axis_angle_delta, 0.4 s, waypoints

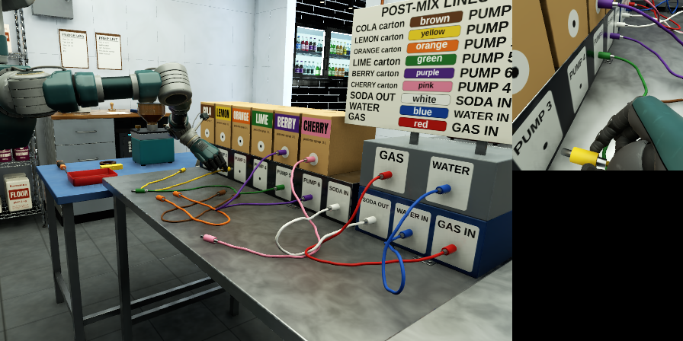R 629 -342 886, 54 -25 -80, -42 -91 1, 4, tips 16 33 124, 16 60 125, 7 45 63, -11 43 56, -22 42 50. Base. Camera -476 -1105 1195, 85 48 -23, 50 -87 3

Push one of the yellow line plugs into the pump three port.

position: 0.9 -1.1 -1.2; rotation: -0.36 0.93 0.07 0.4; gripper: 0.0; thumb: 0.1 0.9 -0.3; index: 0.2 -0.9 -0.3; middle: 0.0 0.0 0.0; ring: 0.0 0.0 0.0; little: 0.1 0.0 0.0
base: 0.0 0.0 0.0
